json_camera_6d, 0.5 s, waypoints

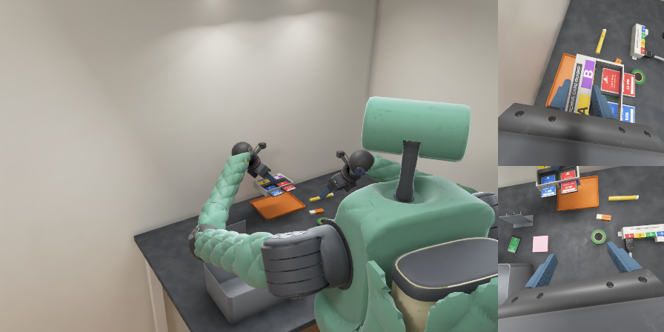R 315 97 1797, -35 52 78, 78 -30 55, 94. L 89 52 2036, 55 51 66, 54 38 -75, 39. Base. Camera 1150, -2 -89 -46
{"right": {"position": [0.315, 0.097, 1.797], "rotation": [-0.520, -0.799, 0.303, 0.778, -0.296, 0.554], "gripper": 0.094}, "left": {"position": [0.089, 0.052, 2.036], "rotation": [0.635, -0.770, 0.065, 0.541, 0.383, -0.749], "gripper": 0.039}, "base": [0.000, 0.000, 0.000]}

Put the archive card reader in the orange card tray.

{"right": {"position": [0.435, 0.080, 1.827], "rotation": [-0.537, -0.811, 0.234, 0.739, -0.319, 0.593], "gripper": 0.107}, "left": {"position": [0.106, 0.089, 2.120], "rotation": [0.632, -0.772, 0.064, 0.549, 0.387, -0.741], "gripper": 0.029}, "base": [0.000, 0.000, 0.000]}
